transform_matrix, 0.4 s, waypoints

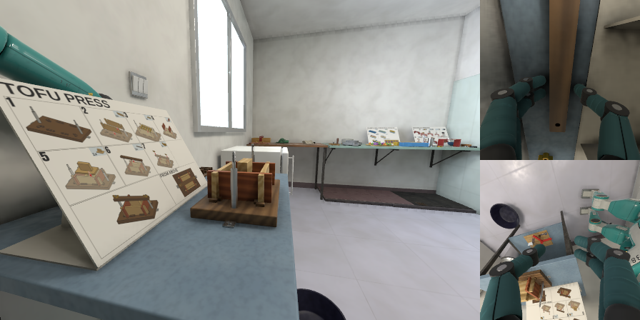R 405 -187 178, -3 25 -97, -100 1 3, 44, tips 0 -31 145, 12 30 146, -12 30 146. L 480 616 23, 0 0 -100, 23 -97 0, 43, tips 0 31 146, 12 -30 147, -12 -30 147. Base. Head 27 9. Camera 184 42 190, 88 45 -15, 45 -89 0
right matrix: -0.014 -0.999 -0.029 0.405 -0.967 0.007 0.253 -0.187 -0.253 0.031 -0.967 0.178; gripper: 0.044; thumb: 0.000 -0.031 0.145; index: 0.012 0.030 0.146; middle: -0.012 0.030 0.146
left matrix: 0.972 0.234 0.005 0.480 0.234 -0.972 0.000 0.616 0.005 0.001 -1.000 0.023; gripper: 0.043; thumb: 0.000 0.031 0.146; index: 0.012 -0.030 0.147; middle: -0.012 -0.030 0.147
base: 0.000 0.000 0.000
head: 0.467 0.150

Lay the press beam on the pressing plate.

right matrix: -0.014 -0.999 -0.028 0.405 -0.967 0.007 0.254 -0.188 -0.253 0.031 -0.967 0.179; index: 0.012 0.029 0.146
left matrix: 0.972 0.235 0.007 0.480 0.235 -0.972 0.001 0.616 0.007 0.001 -1.000 0.022; gripper: 0.032; thumb: 0.000 0.022 0.146; index: 0.012 -0.022 0.147; middle: -0.012 -0.022 0.147
